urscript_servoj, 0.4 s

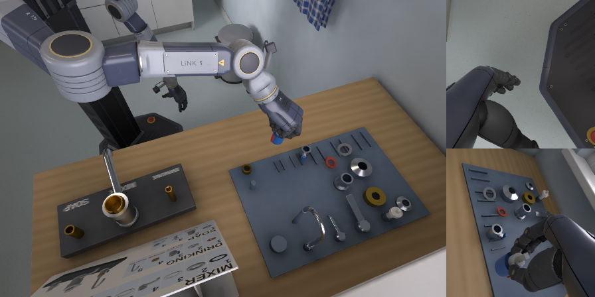R joints 2 85 -98 42 66 -52 46, 707 -19 945, 0 0 -100, 100 7 0, 13, tips 15 32 124, 24 60 126, 6 60 125, -10 43 56, -22 41 51. L joints -13 -19 14 38 23 -12 -23, 82 239 436, -49 0 -87, -87 0 49, 96, tips 15 12 123, 21 -106 124, 4 -106 125, -13 -107 122, -28 -104 102. Torso joints 605. Base. Camera 756 -426 1505, -24 44 -86, 88 47 0
servoj([0.0433, 1.4801, -1.7058, 0.7245, 1.1601, -0.9142, 0.8004]) # right
rq_move(222) # right
set_thumb([0.015, 0.032, 0.124]) # right
set_index([0.024, 0.060, 0.126]) # right
set_middle([0.006, 0.060, 0.125]) # right
set_ring([-0.010, 0.043, 0.056]) # right
set_little([-0.022, 0.041, 0.051]) # right
servoj([-0.2189, -0.3320, 0.2484, 0.6567, 0.3963, -0.2110, -0.3945]) # left
rq_move(0) # left
set_thumb([0.015, 0.012, 0.123]) # left
set_index([0.021, -0.106, 0.124]) # left
set_middle([0.004, -0.106, 0.125]) # left
set_ring([-0.013, -0.107, 0.122]) # left
set_little([-0.028, -0.104, 0.102]) # left
set_torso([0.605])
set_base([0.000, 0.000, 0.0000])

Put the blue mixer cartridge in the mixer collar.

servoj([0.0391, 1.4793, -1.7048, 0.7177, 1.1619, -0.9140, 0.7967]) # right
rq_move(255) # right
set_thumb([0.019, 0.052, 0.117]) # right
set_index([0.021, 0.048, 0.122]) # right
set_middle([0.006, 0.052, 0.122]) # right
set_little([-0.021, 0.041, 0.051]) # right
servoj([-0.2243, -0.3301, 0.2521, 0.6544, 0.4005, -0.2124, -0.3965]) # left
set_base([-0.028, -0.063, 0.0538])
